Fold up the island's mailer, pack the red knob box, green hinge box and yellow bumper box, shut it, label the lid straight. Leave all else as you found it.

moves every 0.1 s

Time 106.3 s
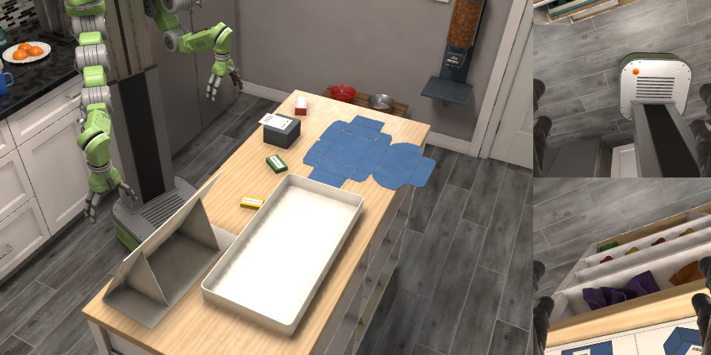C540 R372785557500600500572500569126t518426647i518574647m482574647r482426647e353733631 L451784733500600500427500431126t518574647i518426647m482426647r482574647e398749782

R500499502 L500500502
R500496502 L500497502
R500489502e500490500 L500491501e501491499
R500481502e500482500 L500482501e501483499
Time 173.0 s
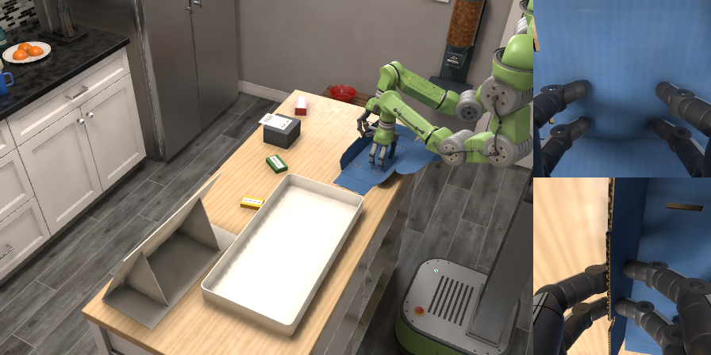C540 R595801677472594480584514448000t519494646i518508644m482500643r482484643e682762664 L605809648501600499558500581056t519535647i518463646m482463646r482536646e648751586

R505508498499504499500 Li500501501m500501500
R505508497499504498500 L500514499t499501500
R506507497499504498500i500474484m500476483r500519491
R507507496498504498500
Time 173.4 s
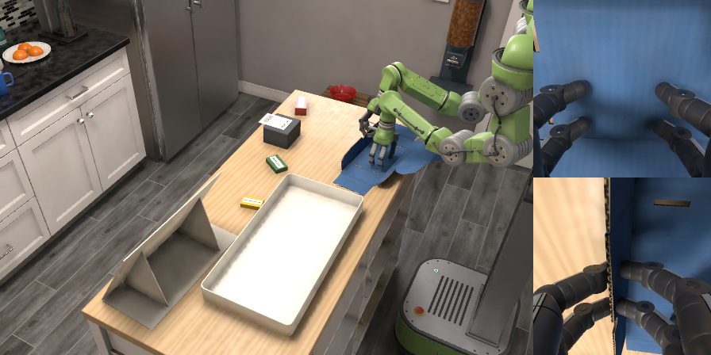C540 R597801676471594480582513444000t518492646i518505643m482500643r482486642e684763663 L605809648501600499559500581057t518535646i518463646m482463646r482535646e648751586

R506507497498504498500i500477486r500517493 Li500502502
Lm500502501r500501501
Ri500479487r500515493 L499504498t500502501
L498488496t500501501
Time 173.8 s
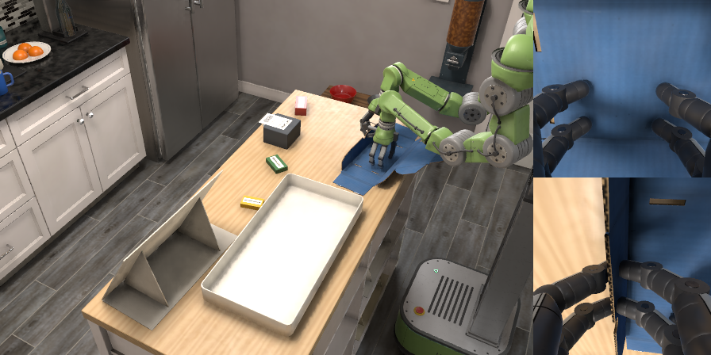C540 R598801676471594480581513442000t518492646i518504643m482500643r482486642e685763663 L605809647502600498559500581056t518537647i518464647m482464647r482536647e648751586

L495476495500497498500t500495500i500505501m500505500r500495500
R504507499499501498500 L492471495501492498500i500506500m500505500
R504507498t500525485r500518492 L491477492502488498500t500494499i500505499
R504507498 L489482490503485498500t500494499i500510497m500510498r500491498
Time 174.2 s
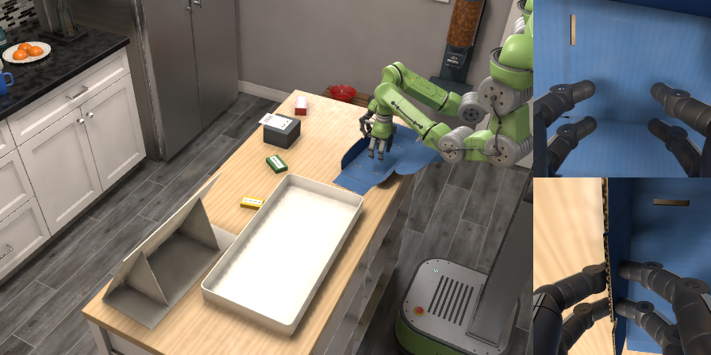C540 R597801676472594480581512442000t519492646i518504643m482500643r482486642e685763663 L601799645504600501548497587045t518531646i518470647m482469647r482532647e647748585

L488486489503482497500t500485496i500522493m500522493r500478494
L487487490503481497500t500500501i500499500m500499500r500499500
L487487490502482497500t500504501r500506502
L487487490502482497500m500488503
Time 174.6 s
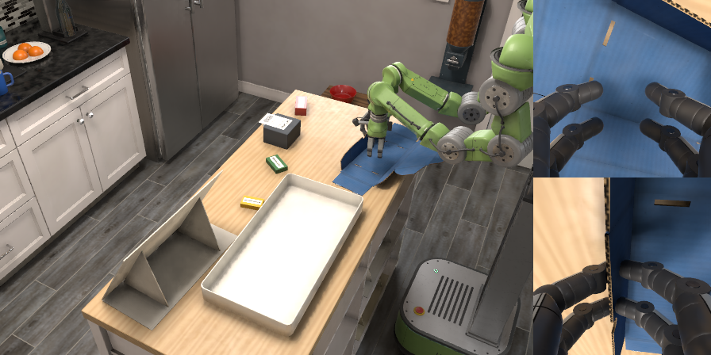C540 R598801676472594480581512442000t519492646i518505643m482500643r482486642e685763663 L596793641508599507524491597039t518528646i518474646m482473646r482527646e645747584

L488487490503482497500
L488488490503482497500
L491491492502487498500
L496495496501493499500
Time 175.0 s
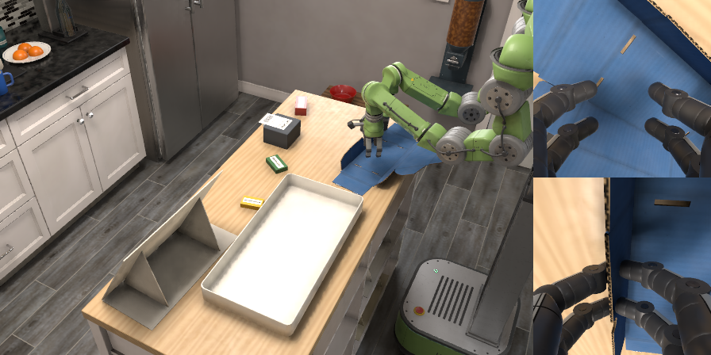C540 R598801676472594480581512442000t519492646i518505643m482500643r482486642e685763663 L591789637509599513502487599043t518529646i518471646m482470646r482530647e644746582

hold
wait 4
L501500500
hold
hold
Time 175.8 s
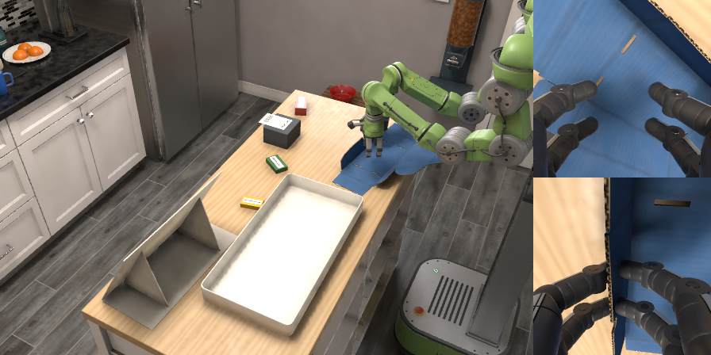C540 R598801676472594480581512442000t519492646i518505643m482500643r482486642e685763663 L591789637509599513501487599043t518529646i518471646m482470646r482530647e644746582

L501501500500502500500
L505508503499507501500
Rt500526485i500479488r500517493 L509515506498513502500
L512520508497517503500
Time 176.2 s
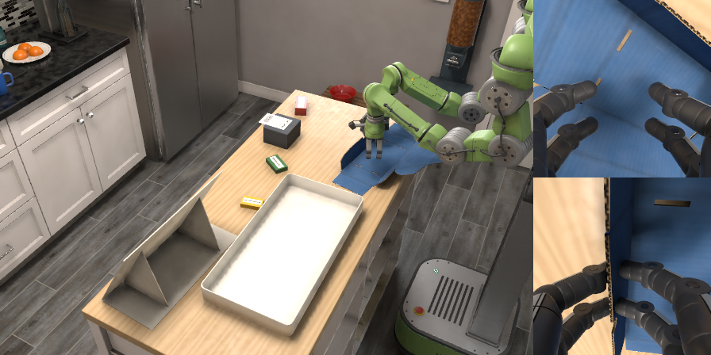C540 R598801676472594480581512442000t519492646i518505643m482500643r482486643e685763663 L594793639509599510514489598043t518529646i518471646m482470646r482530647e644747582

L512520509497517503500
L512520509497517503500
L512520508497517502500
L510520506498514502500
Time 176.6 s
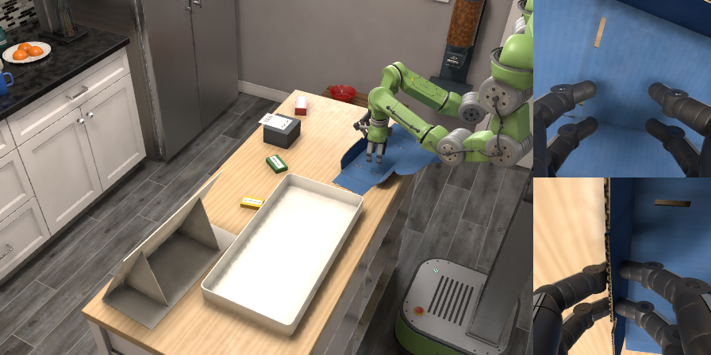C540 R598801676472594480581512442000t519492646i518505643m482500643r482485643e685763663 L598802642507600503538495592043t518530646i518471646m482470646r482530647e646749584

L508519505498511502500
L506519503498508502500
L504518502498506502500
L503518501499504502500
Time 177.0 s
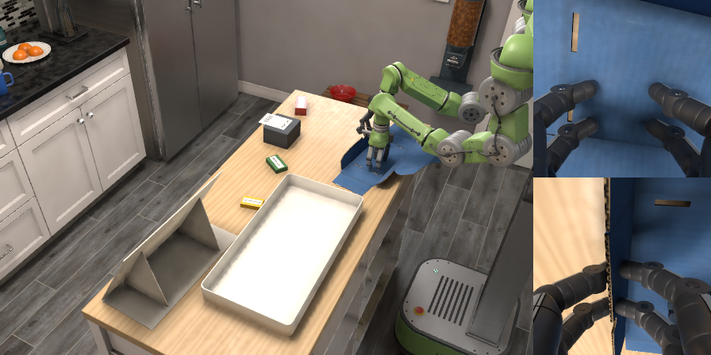C540 R598801676472594480581512442000t519492646i518505643m482500643r482485643e685763663 L600809644504600499548499588043t518529646i518470646m482470646r482530647e647751585

L503517501499503502500
R505507497501503501500 L503517499
R506508496502504503500 L502517498498502499500t500502501i500501502
R506509495501504502500 Lt500503502m500501501
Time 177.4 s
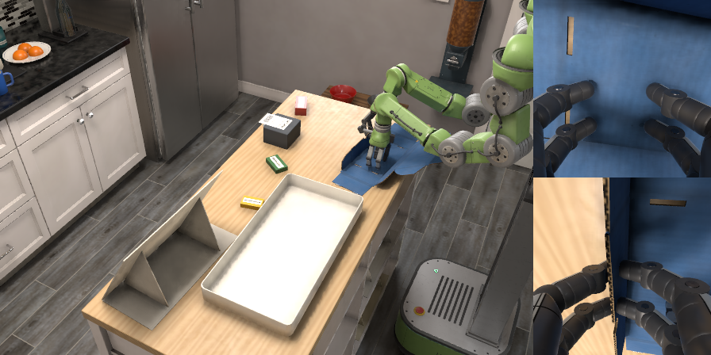C540 R599801675468593484579517441000t519491646i518504643m482500643r482487642e687764661 L600809644501600499550500587043t518527645i518468646m482469646r482529646e647752585

R505510496t500527484i500480489m500476484 Lt501504502i500502502r500502501
R505511497
R505512497 Lt501505502i500503502r500503502
Rt500528483i500482489r500514494 Lt501506502m500502501
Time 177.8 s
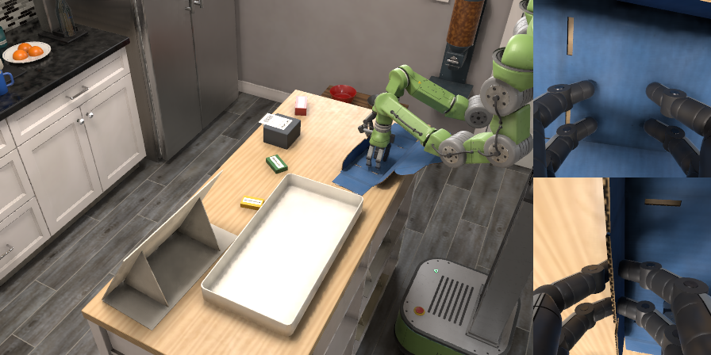C540 R600801674467593485578518441000t518491646i518503643m482500643r482487642e690765660 L600809644500600499550501587043t518527646i518469646m482470646r482529646e647752585

R503512498t500526486i500476484r500518492 L502515498r500503502
L501503497t500507502
L501490497499500497500
L499479497500498498500i500502501m500499500r500502501
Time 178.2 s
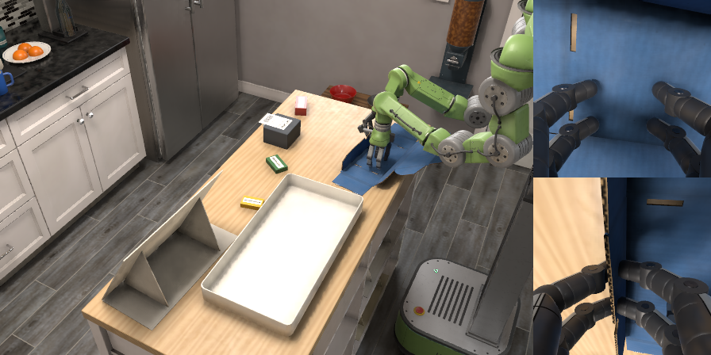C540 R599801675467593485578518440000t518491646i518503643m482500643r482487642e690765660 L600807643503600498550500587047t519534648i518471648m482471647r482532648e647751585

L496471497501495499500t500499499i500500499r500499499
L494475494502490498500t500497499i500499499
L491482492503485496500t500496499
L488485491503482496500
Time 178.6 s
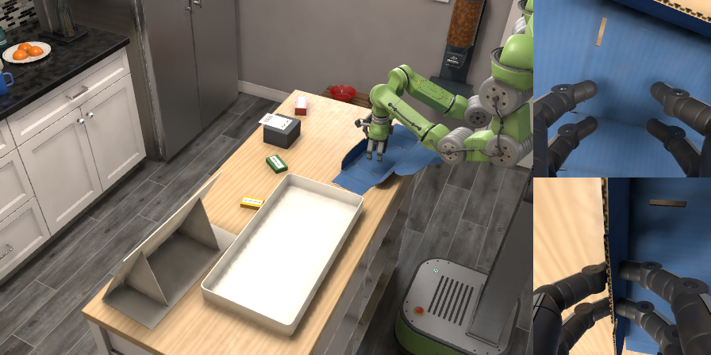C540 R600801674467593484578518440000t518491646i518503643m482499642r482486643e690765660 L597798641506600503535495594044t519531647i518471647m482470647r482530647e646748584

L487486492503482496500
L488486492503482496500
L489486492504482496500
L489486492504482497500
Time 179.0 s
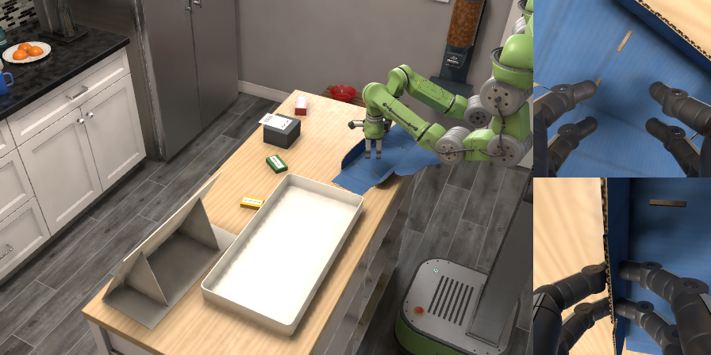C540 R599801675467593484578517440000t518491646i518503643m482500642r482486643e690765660 L592792638510599510509489599044t519530647i518470647m482470647r482530647e643747583

L490488492503483497500
R504511498499500499500 L493492495502489498500
hold
hold
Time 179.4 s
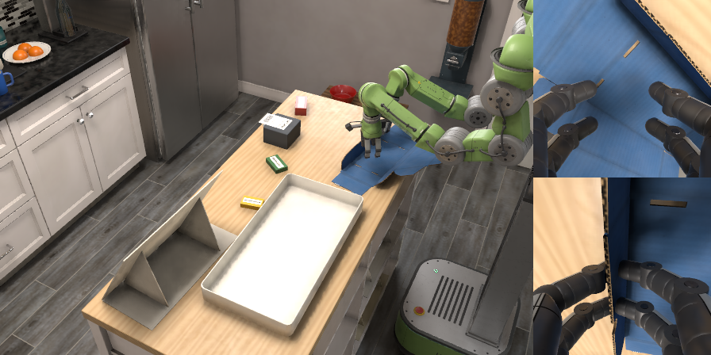C540 R599801675467593484578518440000t518491646i518503643m482499642r482486643e690765660 L590789636511598514496486599044t519530647i518470647m482470647r482530647e642747582

L501500500
L500499500500499500500
L495498500500493498500
L490496499499486496500
L487495499499482495500
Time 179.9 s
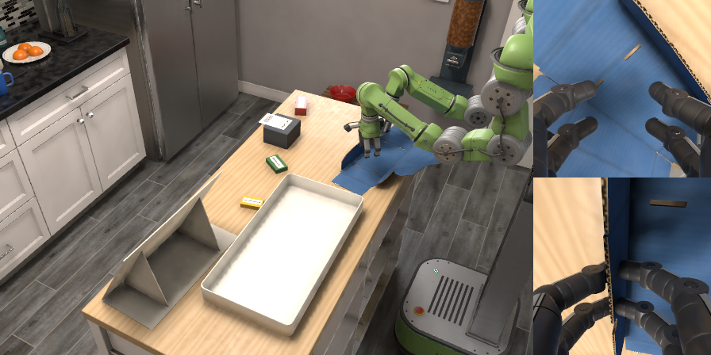C540 R600801674467593484578518440000t518491646i518503643m482499642r482486643e690765660 L588788636512598515485487598044t519530647i518470647m482470647r482530647e640746583

L486496499500481495500
L485498498500481495500
L483499497500481494500
L479503495500481494500
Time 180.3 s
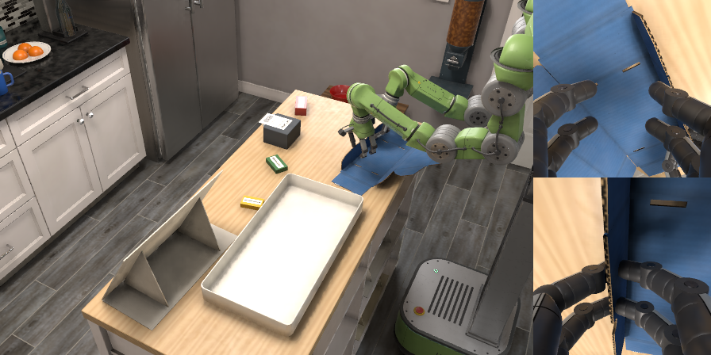C540 R599801675467593484578518440000t518491646i518503643m482499642r482486643e690765660 L581787635516597518458490590044t519530647i518470647m482470647r482530647e635746584

L475506493501482493500
L473509492501482493500
L472511491501483493500
L477516493501486494500
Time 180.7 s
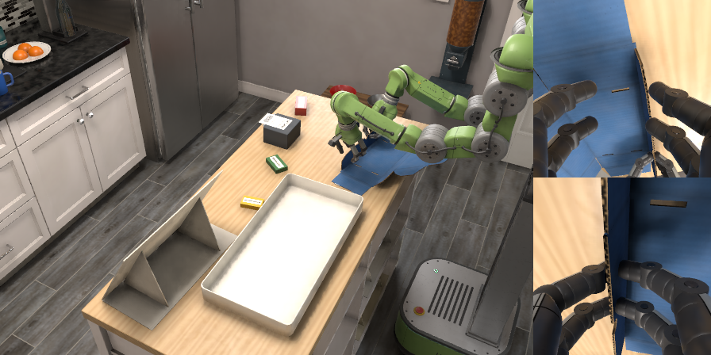C540 R599801675467593484578518440000t518491646i518503643m482499642r482486643e690765660 L570790633521595524436495577044t519530647i518470647m482470647r482530647e625746585

L483521496501489496500
L494527500500494499500
L503530502
L512523497
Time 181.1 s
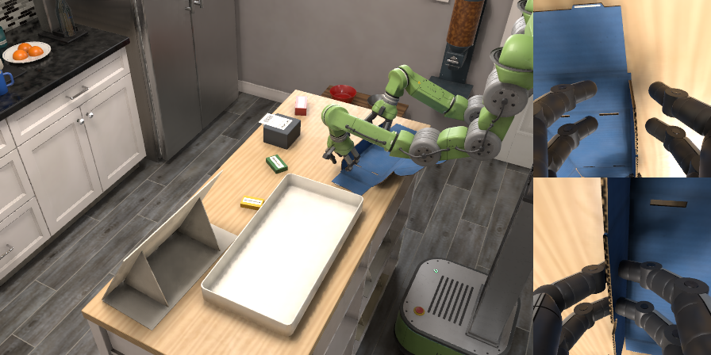C540 R599801675467593485578518440000t518491646i518503643m482499642r482486643e690765660 L566801632522594526428498570044t519530647i518470647m482470647r482530647e623750584

L518512489
L525504486
L530501490500500500500r500499500
L533500500
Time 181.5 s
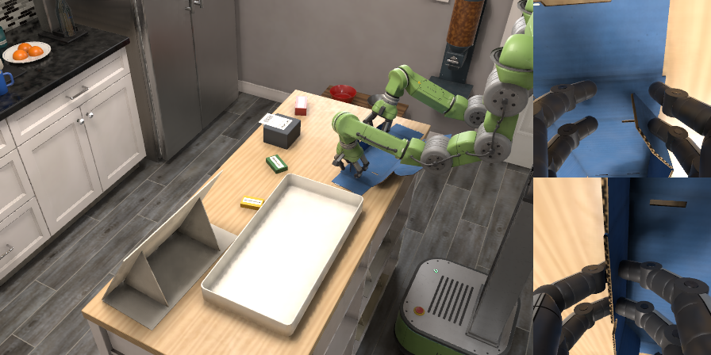C540 R600801674467593484578518440000t518491646i518503643m482499642r482486643e690765660 L576804627521594527428496569044t519530647i518470647m482470647r482533647e633754580

L532499509r500496500
L527497519
L520496527r500496500
L511497532
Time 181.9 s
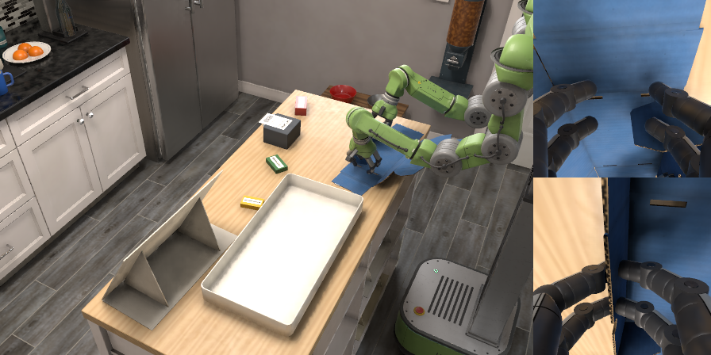C540 R600801674467593485578518440000t518491646i518503643m482499642r482486643e690765660 L587803634521594526428497569044t519530647i518470647m482470647r482529647e639756580

L503498532
L500499521
L500500506r500501500
L501500488r500504500
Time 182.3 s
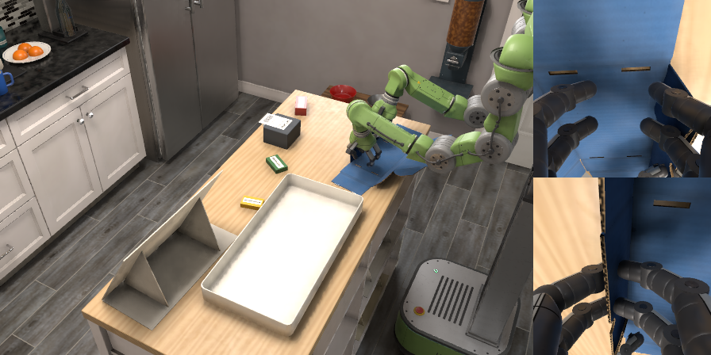C540 R599801675467593485578518440000t519491646i518503643m482498642r482485643e690765660 L588803643522594526428497569043t519530647i518470647m482470647r482525647e637756584

L501500475r500505500
R504511497 L496502469r500505500
L489504468
L488504463r500501500
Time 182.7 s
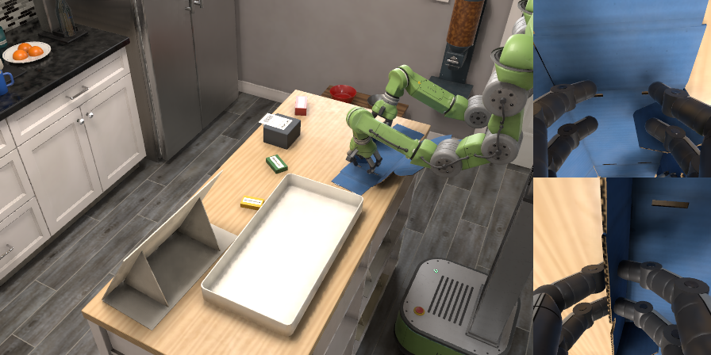C540 R600801674467593485578518440000t519491646i518503643m482499642r482485643e690765660 L586803631521594527428497570043t519530647i518470647m482470647r482530647e639756579

L491504457
L495504451
L499504449
L509505458
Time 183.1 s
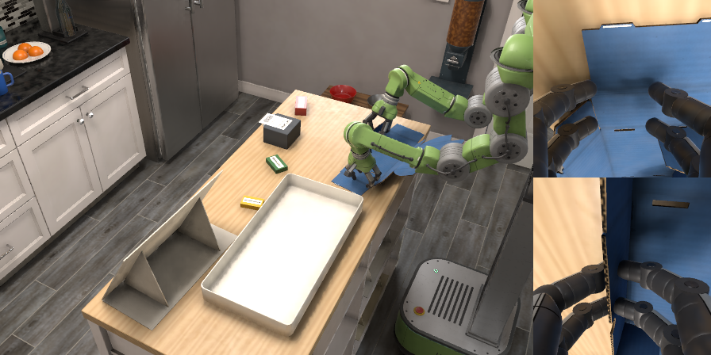C540 R600801675467593484578518440000t519491646i518503643m482498642r482485643e690765660 L583805612521594527428496570043t519530647i518470647m482470647r482531647e643756573

L518505472
L523505493
L521503510
L516502520
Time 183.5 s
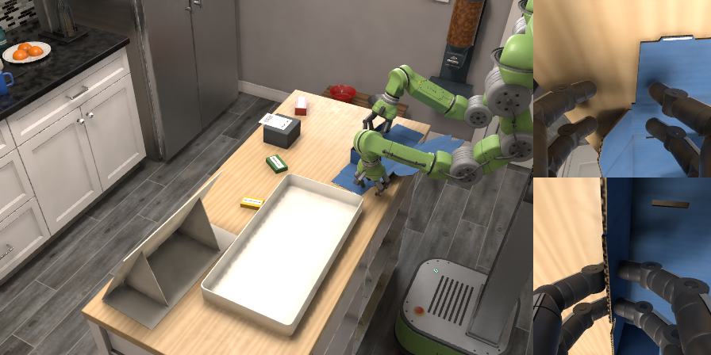C540 R600801674467593485578518440000t519491646i518503643m482498642r482485643e690765660 L591807607521594527428497570043t519530647i518470647m482470647r482531647e651757570

L509500522
L495495520
L485490517
L486491510
